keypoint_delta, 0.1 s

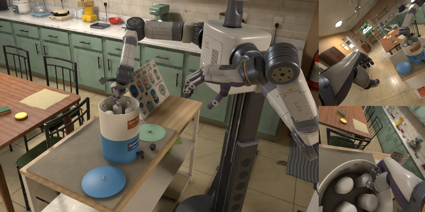R -198 679 1243, 0 100 0, -42 0 91, 11, tips 15 29 124, 15 66 125, 7 44 69, -10 41 61, -22 40 55. L 122 344 664, -37 91 17, 83 41 -39, 50, tips 15 -14 125, 21 -79 125, 4 -79 125, -13 -80 121, -27 -82 110. Base. Camera 1776, 1 49 87, 100 -3 0

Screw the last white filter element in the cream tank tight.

R501500501509499512492499487t500500500i500499500m500499503r500499502l500500502 L501500501497498501504502498t500500500i500500500m500500500r500500500l500500500 B500500500
